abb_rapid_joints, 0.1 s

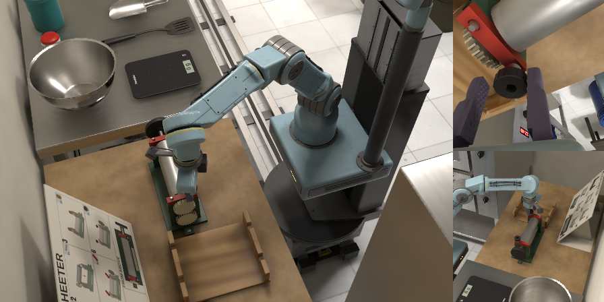R joints -35 32 -7 63 -28 103 -164, 551 293 156, 0 0 -100, -35 -94 0, 41. Torso joints 348. Camera 659 1011 1197, -17 -59 -79, -95 30 -2
MoveAbsJ [-34.8,31.8,-7.4,62.8,-28.4,103.4,-163.7], vmax, fine, tool0;
g_MoveTo 40.6;
Set_torso [348.3];

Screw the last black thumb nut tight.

MoveAbsJ [-35.7,32.1,-8.8,62.4,-27.8,103.7,-157.6], vmax, fine, tool0;
g_MoveTo 21.0;
